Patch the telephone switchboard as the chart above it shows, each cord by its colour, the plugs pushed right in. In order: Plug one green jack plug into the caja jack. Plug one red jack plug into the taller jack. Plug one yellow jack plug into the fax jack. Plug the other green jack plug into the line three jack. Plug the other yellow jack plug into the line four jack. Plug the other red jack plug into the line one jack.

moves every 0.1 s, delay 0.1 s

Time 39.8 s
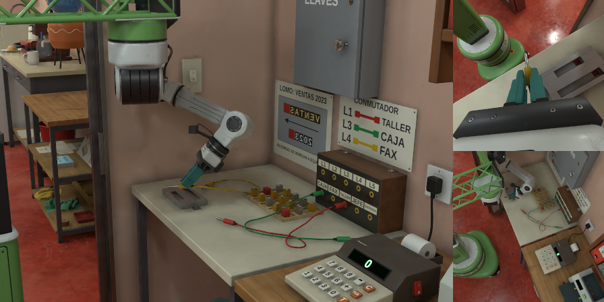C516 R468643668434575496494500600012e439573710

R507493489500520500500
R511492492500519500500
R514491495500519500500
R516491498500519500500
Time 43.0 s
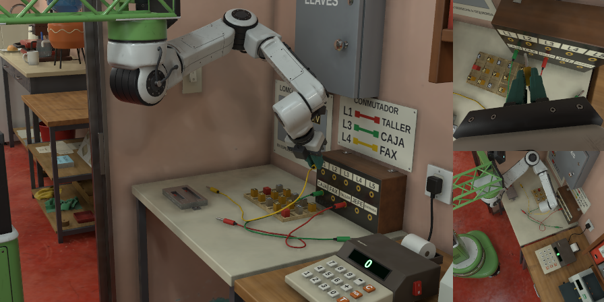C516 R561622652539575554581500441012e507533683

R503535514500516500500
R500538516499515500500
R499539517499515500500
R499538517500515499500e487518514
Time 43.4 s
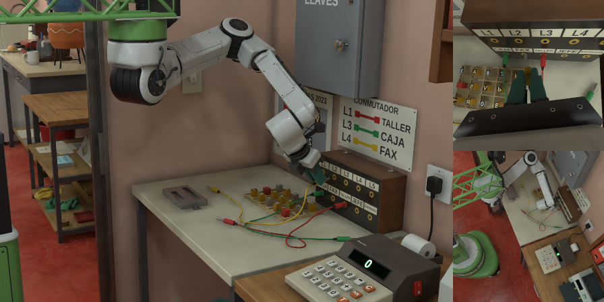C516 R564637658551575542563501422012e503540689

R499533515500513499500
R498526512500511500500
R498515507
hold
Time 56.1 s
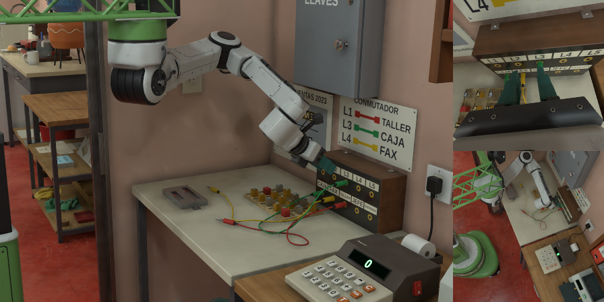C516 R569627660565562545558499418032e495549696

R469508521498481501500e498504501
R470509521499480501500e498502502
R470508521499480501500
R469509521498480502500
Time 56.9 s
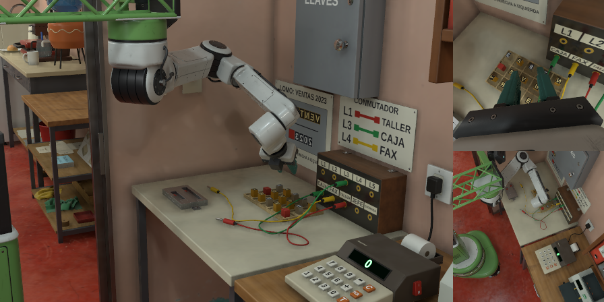C516 R542633678530566569592498461032e488556701

R469510519498481500500e492498505
R469510519498481500500e488500505
R469510518498481500500e489499505
R468511518498481501500e490498505
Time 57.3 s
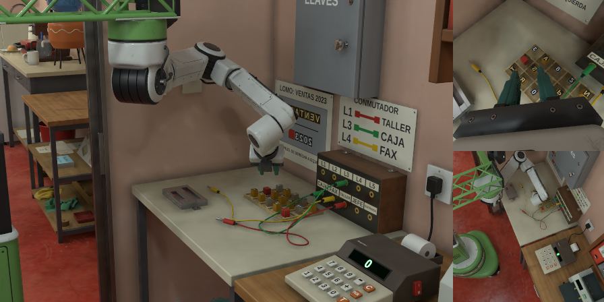C516 R530638686510568572599497488032e483558703

R469510518498482500500
R469510518498481500500e470518511
R469511518498481500500e461532511
R470511517498481500500e461533508
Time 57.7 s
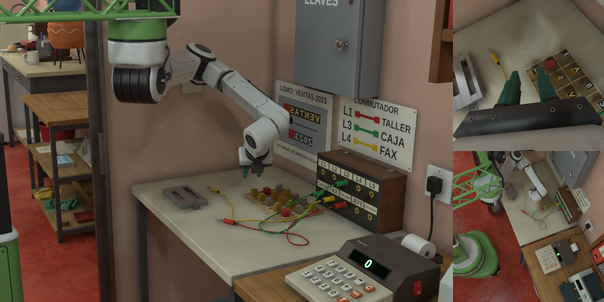C516 R516642694491570570599497516032e474560707

R470511517498482500500e466523505
R470511517498482500500e472510504
R472510515498483500500e478503503
R477508512499486500500e483502502
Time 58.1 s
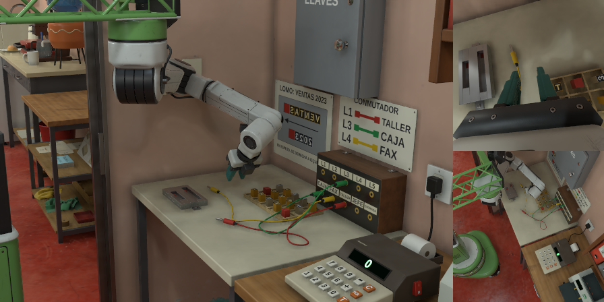C516 R503647701472573563591498542032e460570709

R483506509499490500500
R491503505499494500500
R497501502
hold
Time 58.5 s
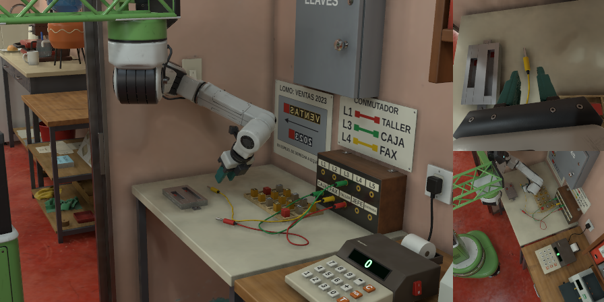C516 R496650705463574556583499556032e453571710

hold
hold
R494506506
R488513513
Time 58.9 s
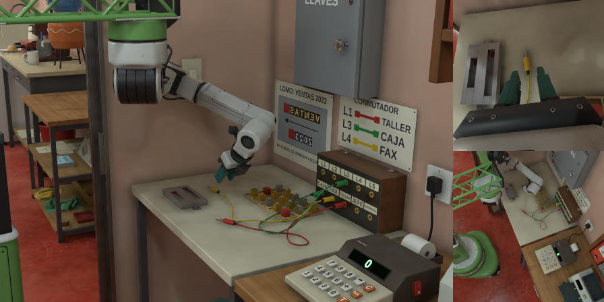C516 R496650705463574556583499556032e453571710

R486518516
R487519515
R490519511
R494516508
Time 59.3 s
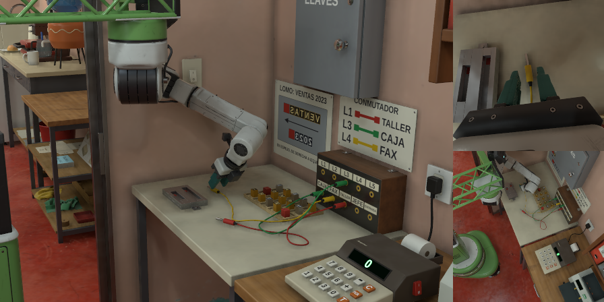C516 R490658712463574556583499556032e448573710

R498510504
R499503501500500500500
hold
R500499500500500500467
hold
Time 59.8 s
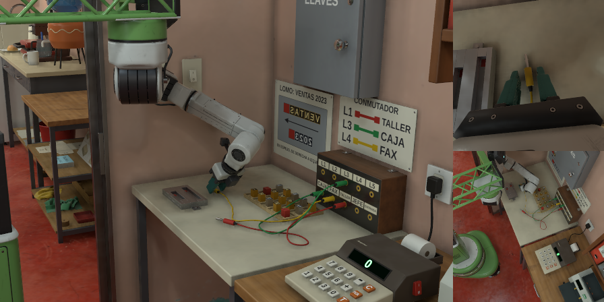C516 R489662713462574556583499556032e447575710

hold
hold
R500500499
hold
hold
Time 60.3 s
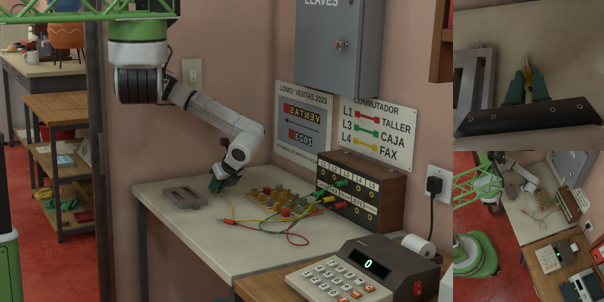C516 R489662713463574556583499556014e447575710

hold
hold
R500500500
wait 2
R501489498
R504478495500501500500
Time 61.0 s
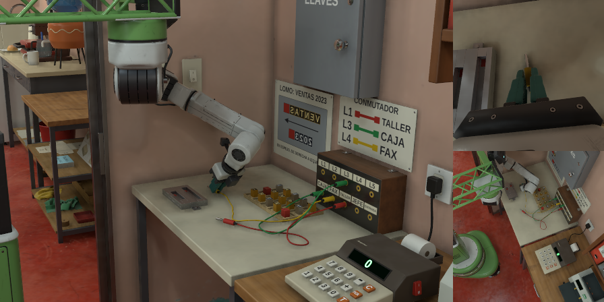C516 R489662713462574556583499556013e447575710

R511467489500504500500e501488502
R517463483500507501500e506492501
R524468478500512501500e512498500
R530477475500516500500e521499499
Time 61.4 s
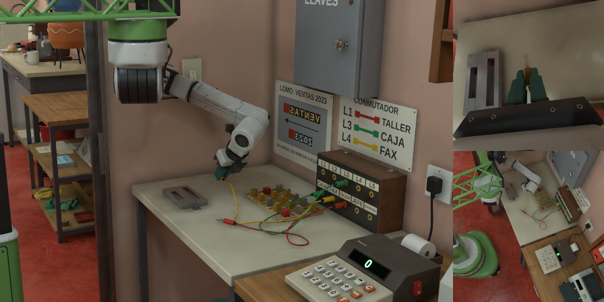C516 R495648708467574559587500550013e448571710

R532484473500518500500
R532488474500519500500
R532491474500519500500
R531492474500519500500
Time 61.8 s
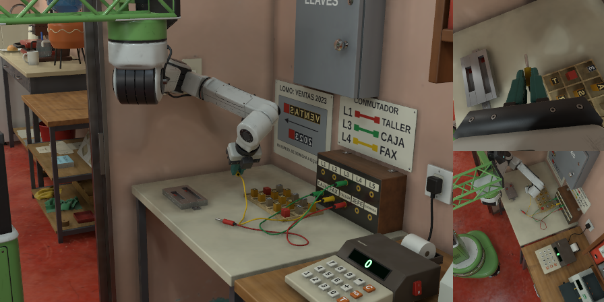C516 R508641697483574565597500525013e458569710

R531491474500519500500e536479494
R531491474500519500500e542467491
R532492473500519500500e545464487
R531493472500519500500e538474486
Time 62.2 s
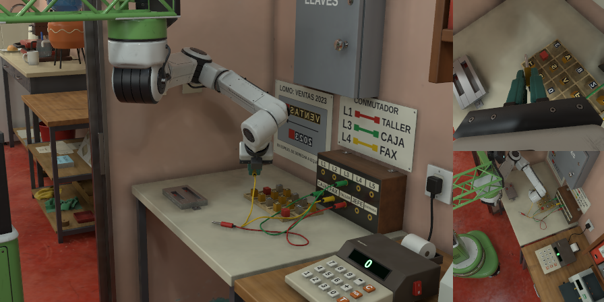C516 R521638685502573568600500497013e473561707

R532492472499519500500e531483486
R532491472499518500500
R532492472500518500500
R531493472500519500500
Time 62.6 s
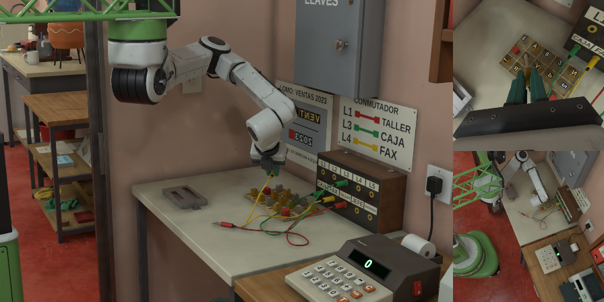C516 R535634673520574564596500470013e487553701

R531493472500519500500
R531493472500519500500
R531494472500519500500
R531494472499519499500
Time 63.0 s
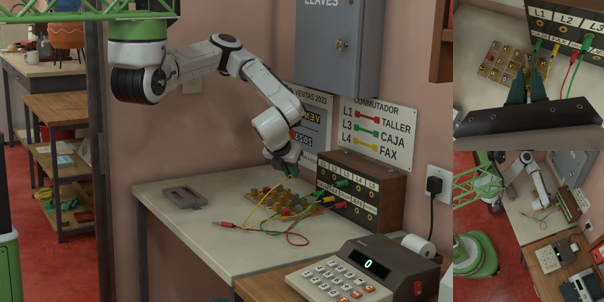C516 R546632663535574558586501448013e496550696

R530494471499519499500e510499493
R530493471500519500500e510498493
R531494471500519500500
R531497472500518500500
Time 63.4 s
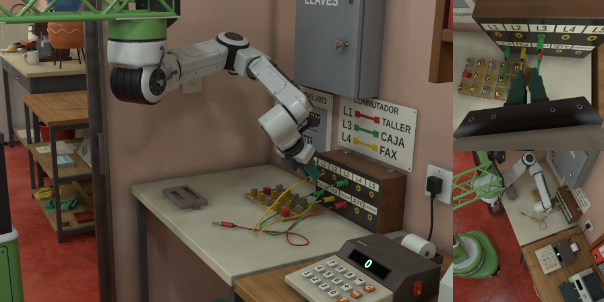C516 R561629649551574544565500424013e501549692

R531503476500517500500
R530510482500514499500
R524516492499509499500
R516519500499504500500
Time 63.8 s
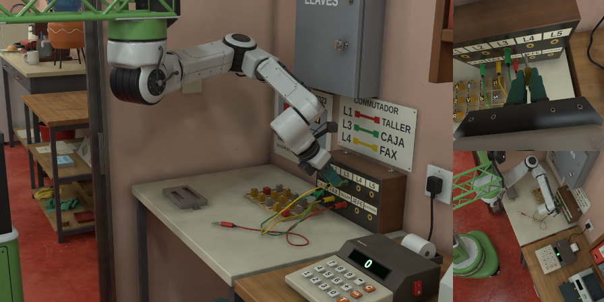C516 R574632640560574532547500412013e506549688

R508512503
R502504501
hold
hold
hold
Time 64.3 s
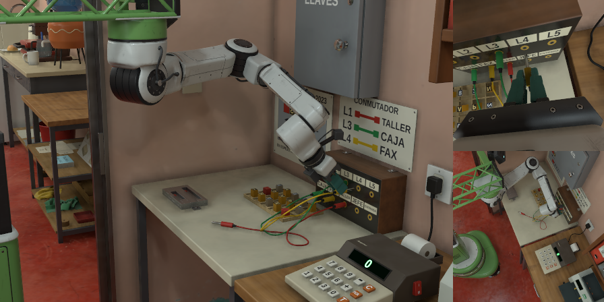C516 R577636640560574530545500411013e507553687

R504500502
R508501504
R509501505
R509500505
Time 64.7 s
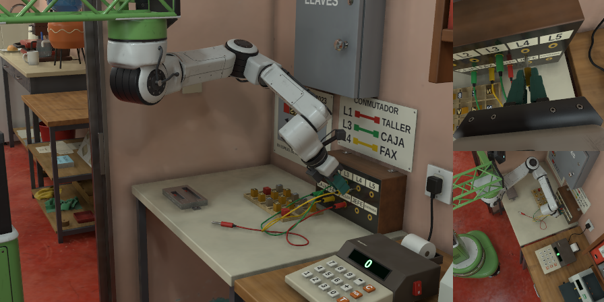C516 R579636641560574531546500411013e508553687

R509499505
R510499505
R512499506501500499500
R513499507
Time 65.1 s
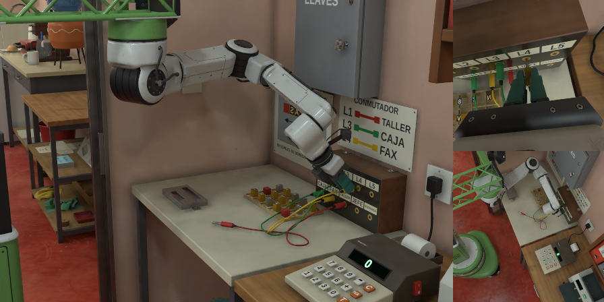C516 R582636643560574530545500411013e508553687

R515499508
R517499509
R516499509501500498500
hold
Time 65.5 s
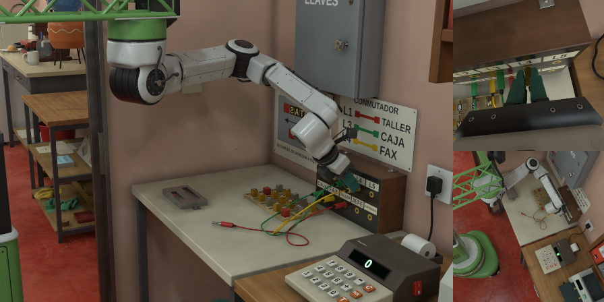C516 R587637646559575530545500411013e508554686

R504499503
R501499501
hold
R501499501
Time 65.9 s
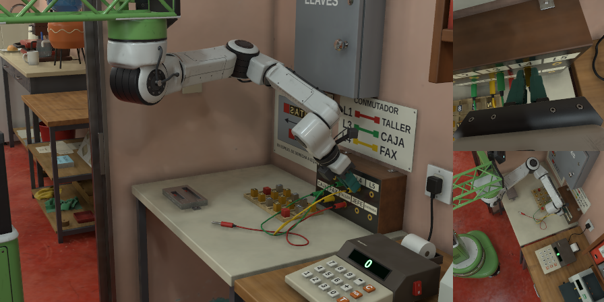C516 R587637646560574530545500411013e508554686

hold
hold
R501499501501500499517
hold
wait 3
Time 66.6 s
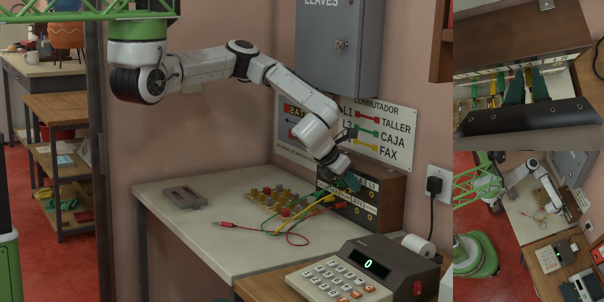C516 R587636646560574531545500411022e508554686

hold
R497495498e501495499
R491486496500499500500e499488500
R483480494500496500500e498485500
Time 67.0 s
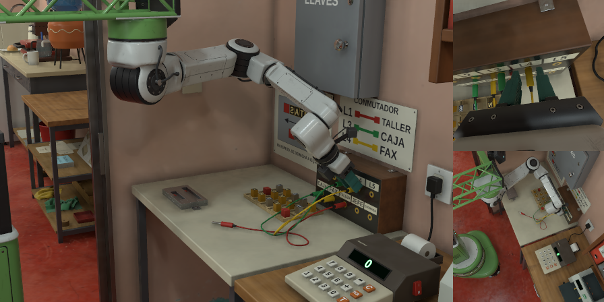C516 R586635645560573531545501411030e508553686

R475479493500490499500e501488497
R472483495501485499503
R473491497501482499500
R476499499501481499500
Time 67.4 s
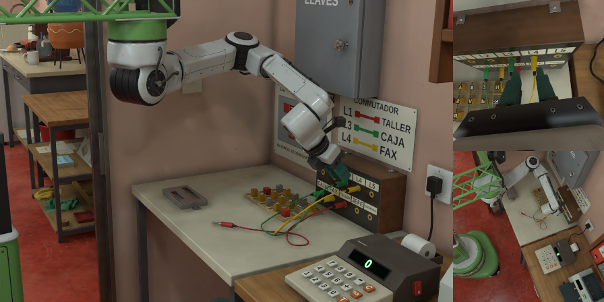C516 R576627643555573541559500419030e508548686

R478503500501480500500
R479505501502480500500
R480506501502480499500
R480506501501481499500e513507486
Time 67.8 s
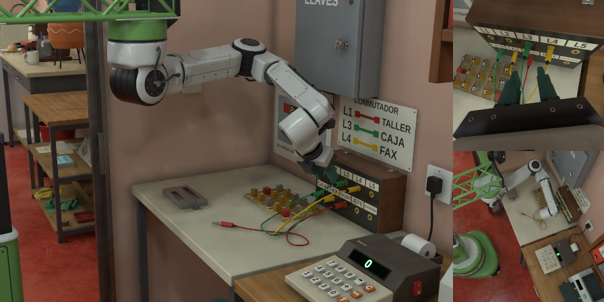C516 R568628643544572554577501436033e513552681

R479506501501481500500e515496482
R479506500502481500500e516489480
R479506500501481500500e515489479
R479506500501481500500e513490481
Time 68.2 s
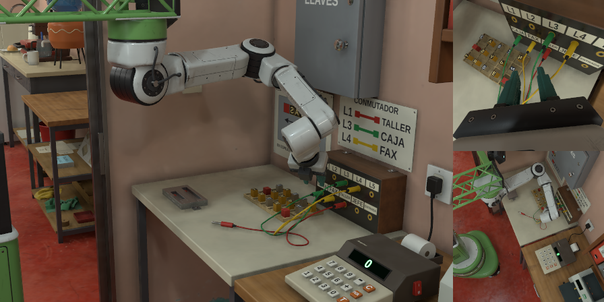C516 R558631644526570567593501463033e519552675

R479506500501481500500e512490481
R479507499501481500500e511492482
R478507499501480500500e508500487
R478507499501480500500e504508495
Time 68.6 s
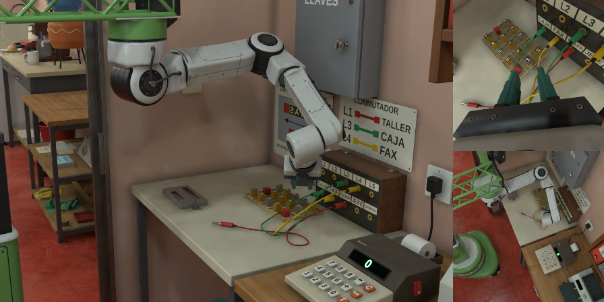C516 R550634644509569572599500487033e524548667

R478508499501481501500e504506494
R479508499501481501500e504505494
R479507498502481500500e502509498
R478507498501481500500e499513504
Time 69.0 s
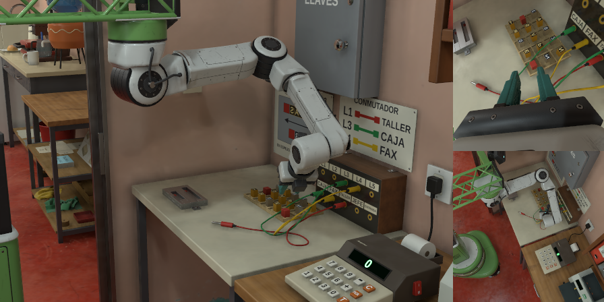C516 R541637643488567573599501515033e526550664

R479507498501481501500
R479507498501481501500
R479509498501481501500
R479508497501481500500
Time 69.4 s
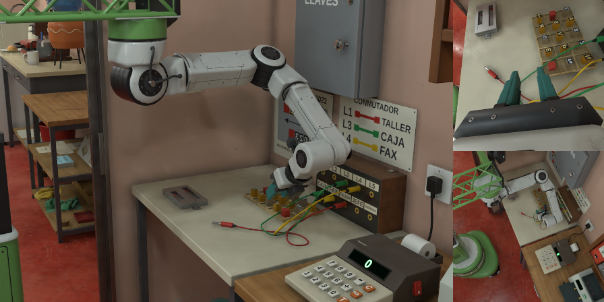C516 R531641643466566567589501545033e525556666

R479508497501481500500e499501502
R479508497501481501500e499499502
R480507496501481501500
R480508496501481501500
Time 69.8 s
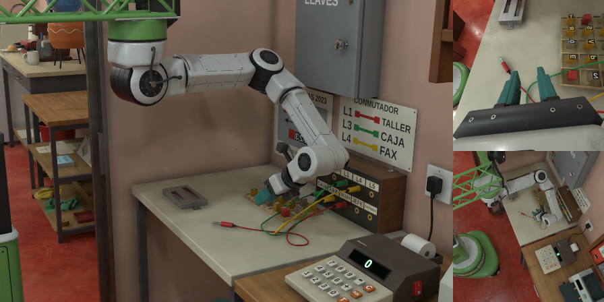C516 R522644641448564556573500568033e523559668

R480507496501481501500
R480508496501481501500
R480508496501482501500
R483507496501484501500e488509513
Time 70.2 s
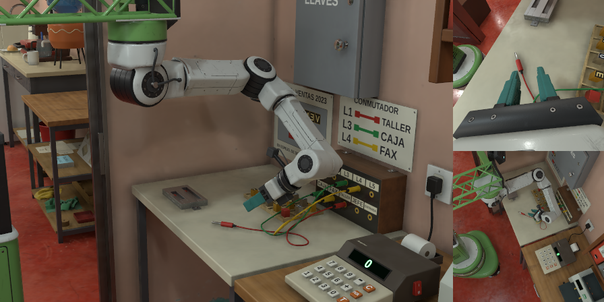C516 R515647640435563543555500584033e519565675

R486506497500487501500
R491504498500492500500
hold
R500499500500499500500
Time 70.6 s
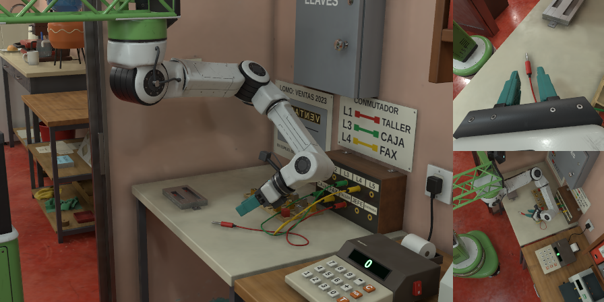C516 R509650639428562530538499593033e514568679

hold
hold
R491506503
R482513506
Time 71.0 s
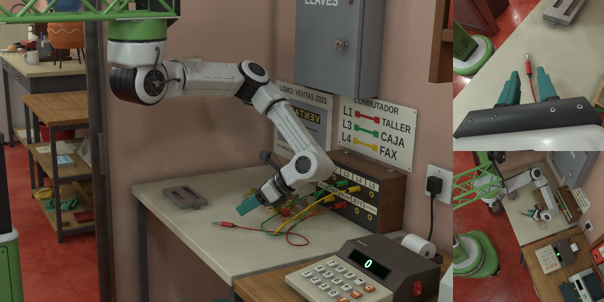C516 R509650639427562529537499593033e514568680

R478517507
R480518506500500501500
R485518505
R491517504e497509501
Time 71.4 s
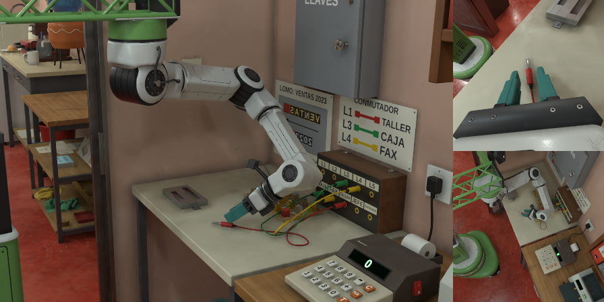C516 R500657642427561529537500593033e510573683

R496510502e499504500
hold
R499500500
R499500500500500500467
hold
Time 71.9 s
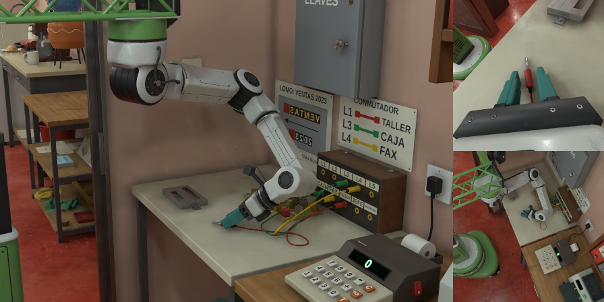C516 R498661643427561529537500593033e510575683

hold
hold
hold
hold
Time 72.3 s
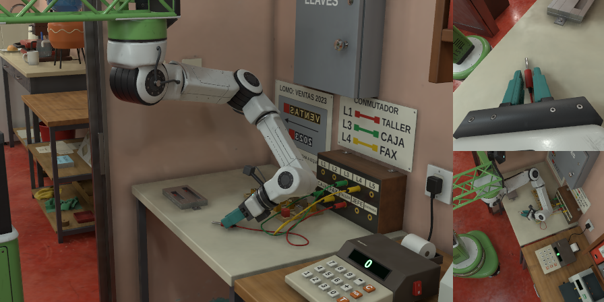C516 R498661642427561529537500593017e510575683

hold
hold
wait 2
R496491494500501500500
R492484488500504500500
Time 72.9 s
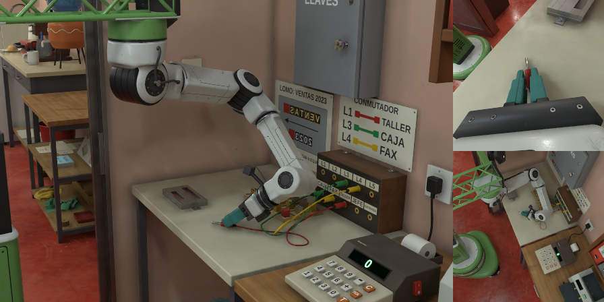C516 R498661642427561529537500593012e510575683

R488484483500509500500
R486489480500515500500e519497481
R485493478500518500500e523501474
R486495479500519500500e523505470
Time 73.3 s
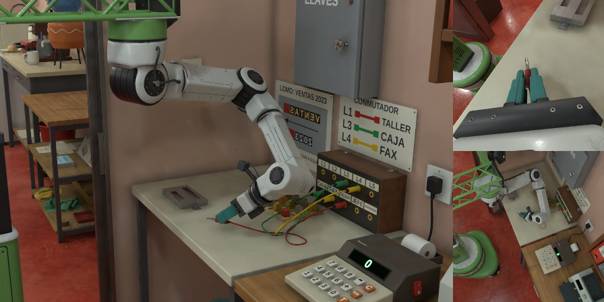C516 R494656636431562538549500587012e514573679

R488496482500519500500e522505468
R491495484500520501500
R495493489500520500500
R499491493500519500500
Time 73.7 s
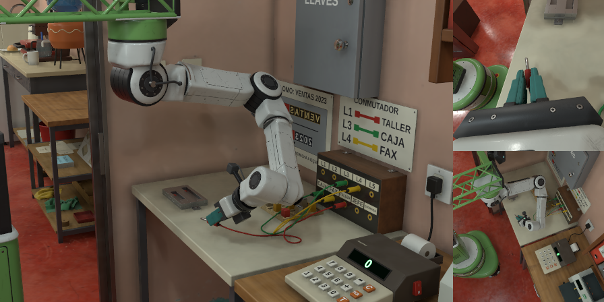C516 R489654628445561556571500570012e523575666

R503489497500519500500
R507487500500519500500
R510486504500519500500
R512485507500520500500e510481484
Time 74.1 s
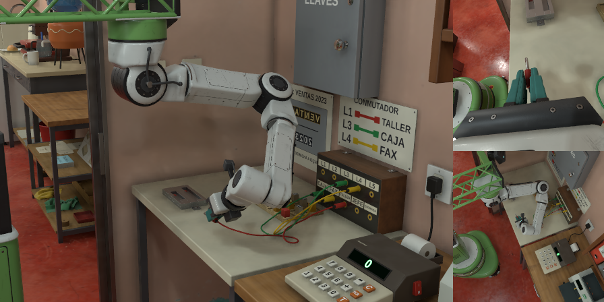C516 R490649627463562569588500547012e529573656

R515483509500520500500
R517482511500520500500
R519482513500519500500e505469492
R520482515501519500500e506458487
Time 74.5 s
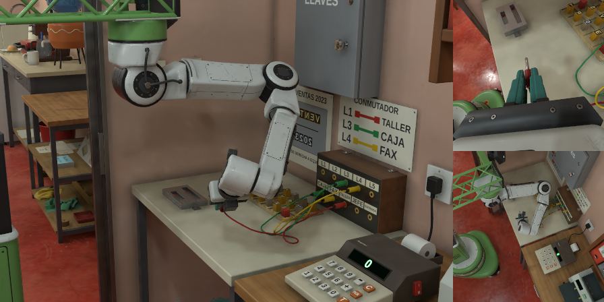C516 R496642630485562577598500520012e532564651

R522482516501519500500e503458490
R523483517500520500500
R524485518500520500500
R525486519500520500500
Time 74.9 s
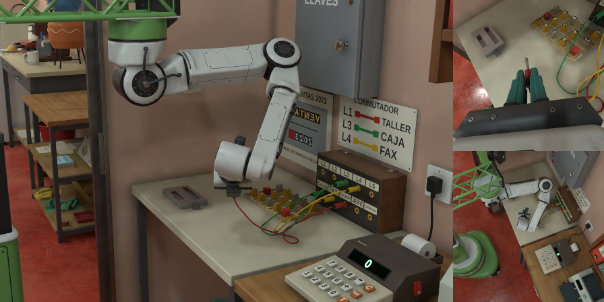C516 R504636636504562579600500495012e533548648

R527487520500519500500e487473516
R528489522500519500500e484472519
R530492524500520500500e482471520
R531493524500520500500e477477530
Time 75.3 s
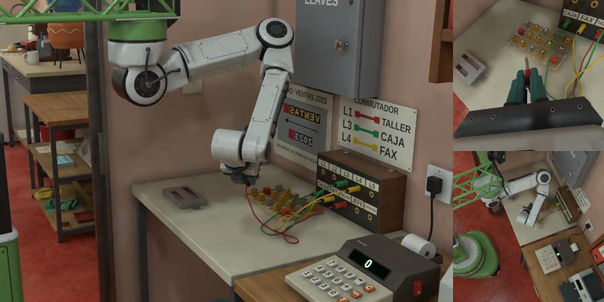C516 R517630646528562573593500464012e528536654

R532496525500520499500e471484541
R533498527500519499500e465486546
R534500528500520499500e458489549
R535501529500520500500e452493550
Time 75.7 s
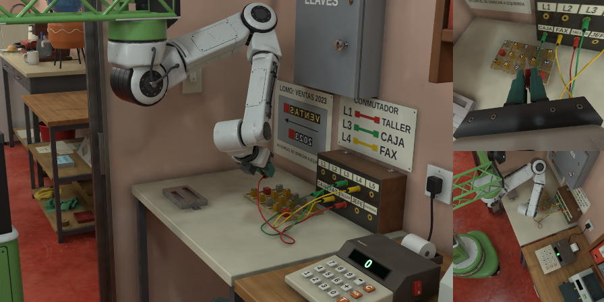C516 R530628656548561562579500439012e517527669

R536502529500520500500e447497549
R537502529499519499500e445501545
R536506528499518499500e449511540
R534511526499515499500e457520534
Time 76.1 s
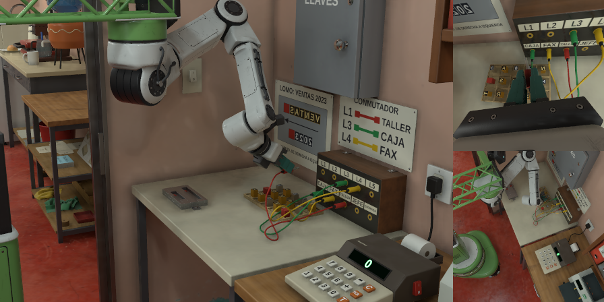C516 R544629667562562549561501421012e496526689

R528515520499510499500e472528524
R521516514e483528517
R511511507500501500500e493519509
R504504502
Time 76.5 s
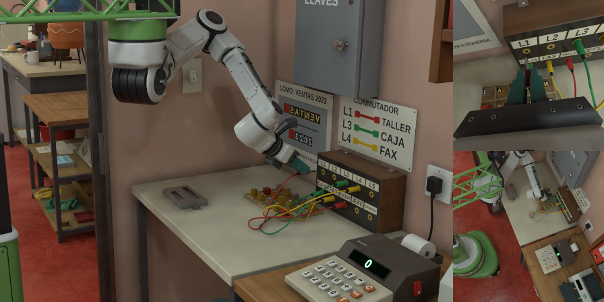C516 R557634677570561536546500411012e484535700

hold
hold
hold
hold
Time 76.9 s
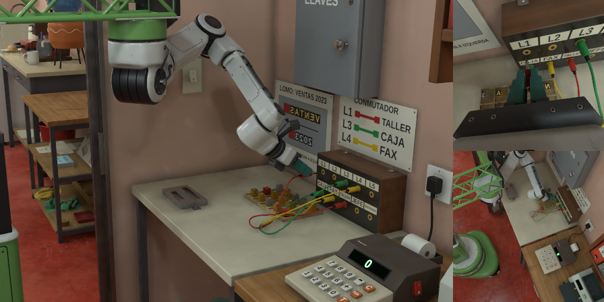C516 R559636678570561536546500411012e483537701

hold
R504500501499501500500
R508500502
R509500503
R509499504
